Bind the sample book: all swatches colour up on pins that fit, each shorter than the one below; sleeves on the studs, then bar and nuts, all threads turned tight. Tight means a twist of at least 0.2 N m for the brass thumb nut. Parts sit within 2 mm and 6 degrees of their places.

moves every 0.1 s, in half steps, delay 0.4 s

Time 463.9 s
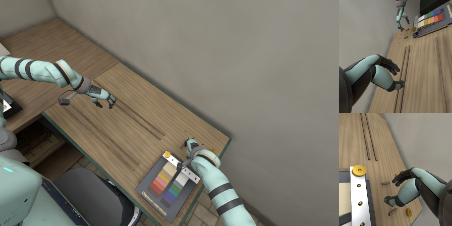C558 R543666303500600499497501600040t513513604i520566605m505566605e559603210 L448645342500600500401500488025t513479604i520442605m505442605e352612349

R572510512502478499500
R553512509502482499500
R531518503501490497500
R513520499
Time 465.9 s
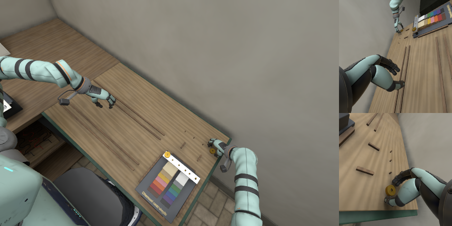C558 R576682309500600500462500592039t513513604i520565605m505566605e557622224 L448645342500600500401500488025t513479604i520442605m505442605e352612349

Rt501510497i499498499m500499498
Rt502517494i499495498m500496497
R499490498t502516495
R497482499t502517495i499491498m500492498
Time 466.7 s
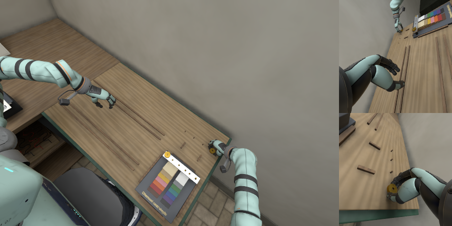C558 R577682309500600500462500592019t513524604i520556605m505555604e557622224 L448645342500600500401500488025t513479604i520442605m505442605e352612349

R464440454501462502500
R448452435499444503500
R439464423498434501500
R436472420498432501500
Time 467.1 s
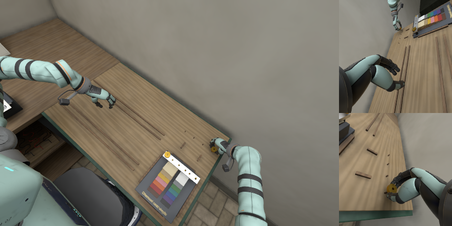C558 R576674309500600500460500591018t513524604i520555605m506554605e558617222 L448645342500600500401500488025t513479604i520442605m505442605e352612349

R434474421499430503500e499484466
R434476423499432503500e499482470
R444480432497440503500e498486479
R454486445497450503500
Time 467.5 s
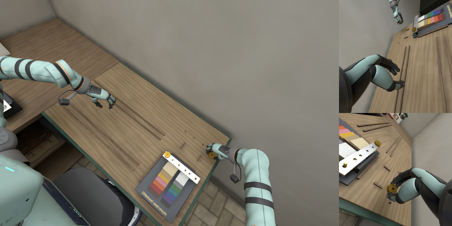C558 R566663296501600500429500570018t513524604i520555605m506554605e559612213 L448645342500600500401500488025t513479604i520442605m505442605e352612349

R471502464499468503500
R484516481499484503500
R494512491
R497502497498498501500
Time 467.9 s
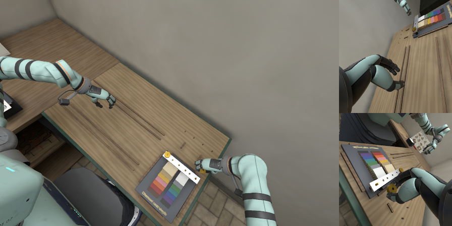C558 R552659280501600501404500529018t513524604i520555605m506554605e559609205 L448645342500600500401500488025t513479604i520442605m505442605e352612349

hold
hold
hold
hold
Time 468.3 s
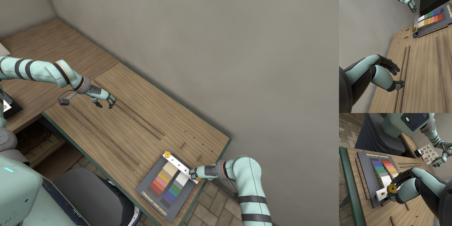C558 R548661275499600500401499514018t513524604i520555605m506554605e559609204 L448645342500600500401500488025t513479604i520442605m505442605e352612349

hold
R501510497
R501522497503500501500
R501522497
R501518497
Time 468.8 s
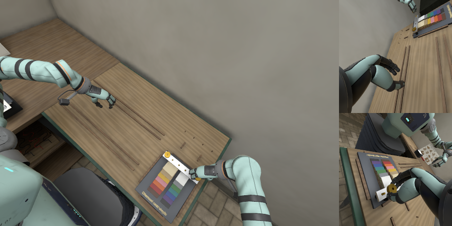C558 R548661275499600500401499513018t513524604i520555605m506554605e559609204 L448645342500600500401500488025t513479604i520442605m505442605e352612349

R499516498t503517495
R497512499
hold
R499502498
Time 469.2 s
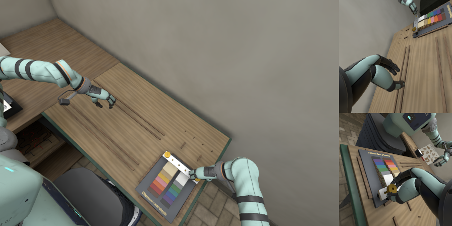C558 R549665275499600500401499513018t513524604i520555605m506554605e559611204 L448645342500600500401500488025t513479604i520442605m505442605e352612349

R499502498
hold
hold
hold
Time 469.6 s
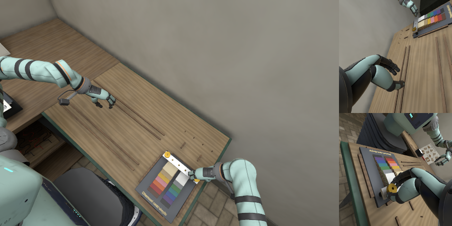C558 R549667275499600501401499513018t514524604i520555605m506553604e559613204 L448645342500600500401500488025t513479604i520442605m505442605e352612349

hold
hold
hold
Rt501517494m499495498
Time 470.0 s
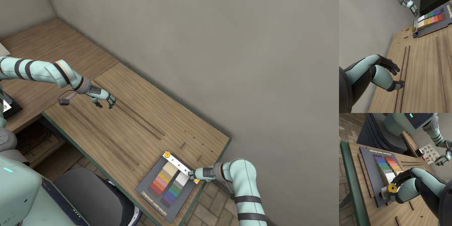C558 R549668275499600501401499513018t514524604i520556605m506553604e559613204 L448645342500600500401500488025t513479604i520442605m505442605e352612349

R499494498
R499482498
R497470499
R497464497
R499470496
R499484498
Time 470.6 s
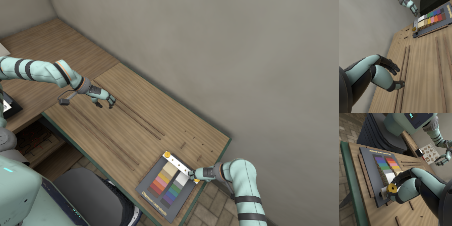C558 R549667275499600501401499513018t514524604i520556605m505553604e559613204 L448645342500600500401500488025t513479604i520442605m505442605e352612349

hold
hold
R497498499
hold
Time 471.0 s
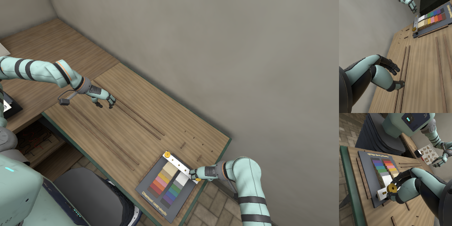C558 R549661275499600501401499513018t513525604i520556605m505554604e559610204 L448645342500600500401500488025t513479604i520442605m505442605e352612349

hold
hold
R500510500496500500500
R501520502492500501500
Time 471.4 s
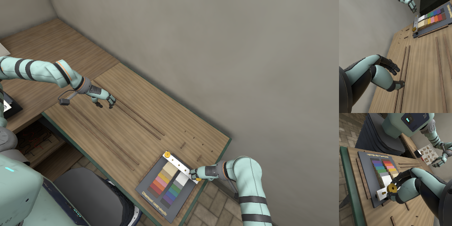C558 R549661275499600501401499513018t513525604i520556605m505554604e559610204 L448645342500600500401500488025t513479604i520442605m505442605e352612349

R499522503494500500500
R498518501496500500500
R499514498
R499512498
Rt501516495i498489497m500495499
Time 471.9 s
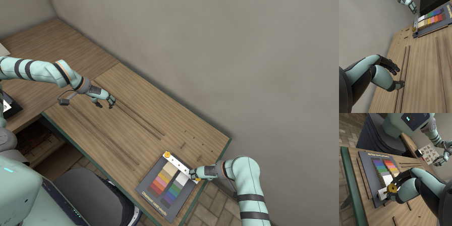C558 R549664275498600497401499513018t513525604i520556605m505554604e559611206 L448645342500600500401500488025t513479604i520442605m505442605e352612349

hold
hold
R497502499
R497506499500508500500
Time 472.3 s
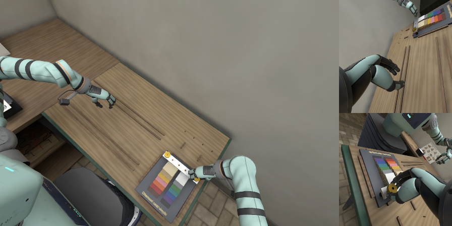C558 R549668275498600495401499514018t513525604i520556605m505554604e559613207 L448645342500600500401500488025t513479604i520442605m505442605e352612349

R499502498500542500500
R500498496500580500500e494478442
R500498496500598500500
R502498495500600500500
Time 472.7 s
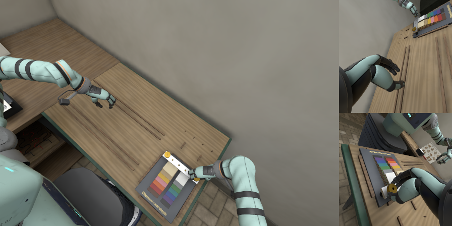C558 R549668275498600495401499514018t513525604i520556605m505554605e559614207 L448645342500600500401500488025t513479604i520442605m505442605e352612349

R502498495500600500500
R502498495500600500500t503515495i498490497
R502498495502596499500
R500498494502588499500t503514496
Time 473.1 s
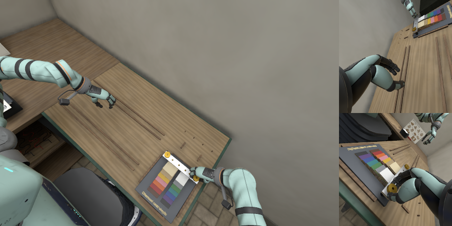C558 R549669275496600496420499560018t512524604i520556605m505554605e558610196 L448645342500600500401500488025t513479604i520442605m505442605e352612349

R498498494500584500500
R498498494500582500500t502515496i499488497
R498498494502586499500t502515495m500494497
R499498496501594497500
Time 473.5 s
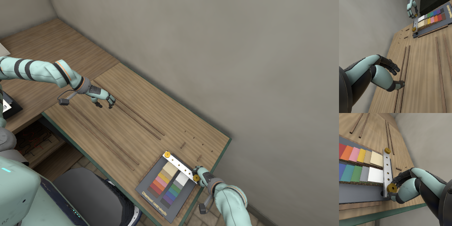C558 R549669275495600499482500598018t513525604i520556605m505554605e553601184 L448645342500600500401500488025t513479604i520442605m505442605e352612349

R499498496501600497500t501509497i498492498m500496498
R499498496501602497500t501502499i499498499m500499500e526532576
R497498499499588496500t500499500i499501500m500501501
R497496503491548495500t500499500i500502500m500502501
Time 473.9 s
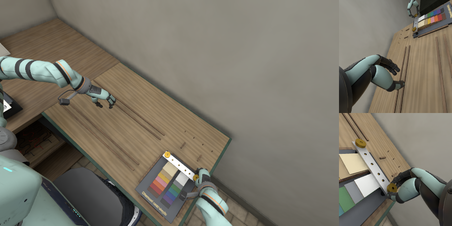C558 R549669274495600502544500590017t513525604i521557605m505554605e553600183 L448645342500600500401500488025t513479604i520442605m505442605e352612349

R497494503488502496500t500499500i500503500m500503500
R498494501492452497500t501498500i500503500m500503500
R499496498497416499500t501497500i500503500m500504500
R500498496500400500500t501497500m500503500
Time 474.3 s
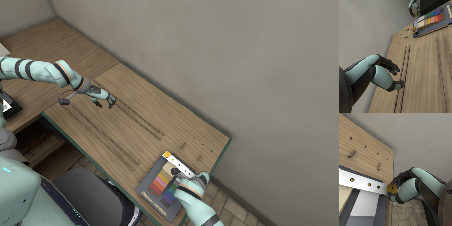C558 R549669274498600505592499539020t513523604i520557605m505555605e557607196 L448645342500600500401500488025t513479604i520442605m505442605e353612349

R500496496500400500500
R501496497500404500500m500502500
R500496500501406502500t500499500
R502498499503410501500
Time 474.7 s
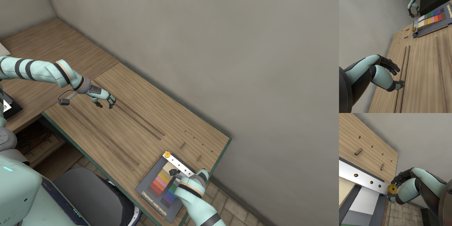C558 R548669275500600499578501563025t513521604i520560605m505558606e556605192 L448645342500600500401500488025t513479604i520442605m505442605e352612349

R503496501503412501500t500499501
R503496501501408502500
R500496500501402502500m501500500
R498496501501400502500
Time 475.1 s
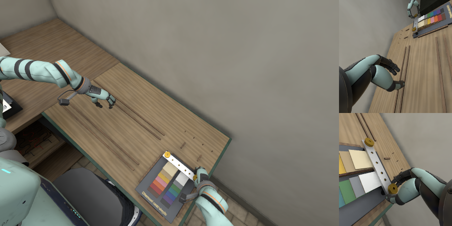C558 R548669274500600498516502599029t513519604i520561605m505561606e553600183 L448645342500600500401500488025t513479604i520442605m505442605e352612349

R498496501501398502500e521538563
R498496501501398502500
R496496501501400502500t500503500i500499500m500498500
R496496501498428501500t500506500i500495500m500494500
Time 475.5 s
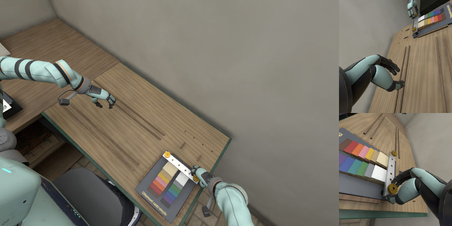C558 R549669274501600499449501586031t513518605i520561605m505561606e555604187 L448645342500600500401500488025t513479604i520442605m505442605e352612349

R497496499497470499500
Ri500495500m500495500
R499498496500498500500t500503499i500499500m500498499
Rt501509497i499497499m500496498
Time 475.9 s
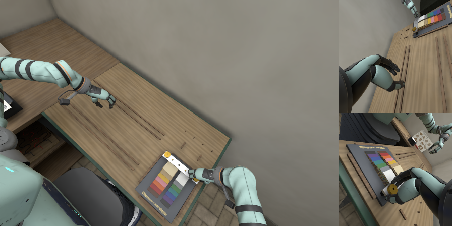C558 R549669275500600501404500527030t513518605i520561605m506561606e559611201 L448645342500600500401500488025t513479604i520442605m505442605e352612349

Rt501515495i499495498m499493497
Rt501515495i499494498
hold
Rt501511497m500494498
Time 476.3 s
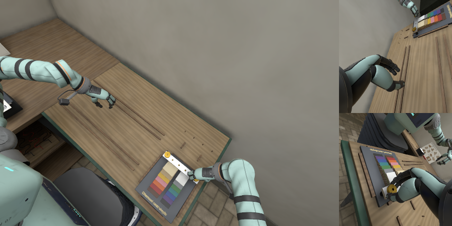C558 R549669275500600500401500513022t513522605i520557606m506557606e559612205 L448645342500600500401500488025t513479604i520442605m505442605e352612349

hold
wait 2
R497496497500544500500e496486469
R497496497500586500500
R498496494500598500500t502512497
